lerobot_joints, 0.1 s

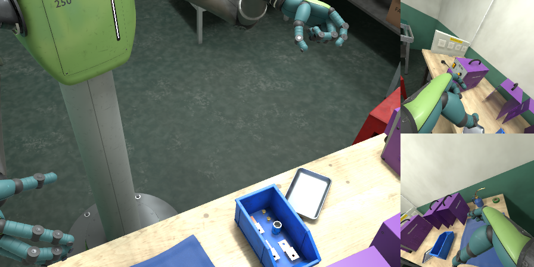R joints 34 20 23 113 61 -95 52, 548 -275 291, 21 89 -41, 97 -25 -4, 96, tips 15 -12 123, 21 106 124, 4 106 125, -13 107 122, -28 104 102. L joints 10 51 15 138 32 -79 107, 505 349 288, 76 -48 -43, -53 -85 0, 42, tips 15 -6 123, 16 -82 116, 6 -43 74, -10 -40 66, -21 -39 60. Camera 945 -321 794, -55 43 -71, 61 79 0
{"right_j1.pos": 33.9, "right_j2.pos": 20.2, "right_j3.pos": 22.7, "right_j4.pos": 113.2, "right_j5.pos": 61.4, "right_j6.pos": -95.5, "right_j7.pos": 51.8, "right_grip.pos": 100, "right_thumb_x.pos": 14.9, "right_thumb_y.pos": -12.0, "right_thumb_z.pos": 123.1, "right_index_x.pos": 21.1, "right_index_y.pos": 105.6, "right_index_z.pos": 124.2, "right_middle_x.pos": 3.9, "right_middle_y.pos": 106.3, "right_middle_z.pos": 125.3, "right_ring_x.pos": -12.6, "right_ring_y.pos": 106.7, "right_ring_z.pos": 121.6, "right_little_x.pos": -28.2, "right_little_y.pos": 104.3, "right_little_z.pos": 102.2, "left_j1.pos": 9.8, "left_j2.pos": 50.6, "left_j3.pos": 15.0, "left_j4.pos": 138.4, "left_j5.pos": 31.8, "left_j6.pos": -79.4, "left_j7.pos": 107.0, "left_grip.pos": 44, "left_thumb_x.pos": 15.4, "left_thumb_y.pos": -5.6, "left_thumb_z.pos": 122.7, "left_index_x.pos": 15.6, "left_index_y.pos": -82.3, "left_index_z.pos": 116.5, "left_middle_x.pos": 6.2, "left_middle_y.pos": -43.3, "left_middle_z.pos": 74.2, "left_ring_x.pos": -9.8, "left_ring_y.pos": -40.3, "left_ring_z.pos": 66.2, "left_little_x.pos": -21.5, "left_little_y.pos": -39.3, "left_little_z.pos": 59.7}

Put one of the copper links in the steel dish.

{"right_j1.pos": 33.9, "right_j2.pos": 20.2, "right_j3.pos": 22.7, "right_j4.pos": 113.2, "right_j5.pos": 61.4, "right_j6.pos": -95.5, "right_j7.pos": 51.8, "right_grip.pos": 100, "right_thumb_x.pos": 14.9, "right_thumb_y.pos": -12.0, "right_thumb_z.pos": 123.1, "right_index_x.pos": 21.1, "right_index_y.pos": 105.6, "right_index_z.pos": 124.2, "right_middle_x.pos": 3.9, "right_middle_y.pos": 106.3, "right_middle_z.pos": 125.3, "right_ring_x.pos": -12.6, "right_ring_y.pos": 106.7, "right_ring_z.pos": 121.6, "right_little_x.pos": -28.2, "right_little_y.pos": 104.3, "right_little_z.pos": 102.2, "left_j1.pos": 10.1, "left_j2.pos": 51.5, "left_j3.pos": 9.8, "left_j4.pos": 138.2, "left_j5.pos": 28.5, "left_j6.pos": -75.0, "left_j7.pos": 102.6, "left_grip.pos": 30, "left_thumb_x.pos": 15.4, "left_thumb_y.pos": -15.6, "left_thumb_z.pos": 106.7, "left_index_x.pos": 16.6, "left_index_y.pos": -72.3, "left_index_z.pos": 107.5, "left_middle_x.pos": 6.3, "left_middle_y.pos": -43.3, "left_middle_z.pos": 74.1, "left_ring_x.pos": -9.8, "left_ring_y.pos": -40.4, "left_ring_z.pos": 66.1, "left_little_x.pos": -21.3, "left_little_y.pos": -39.3, "left_little_z.pos": 59.7}
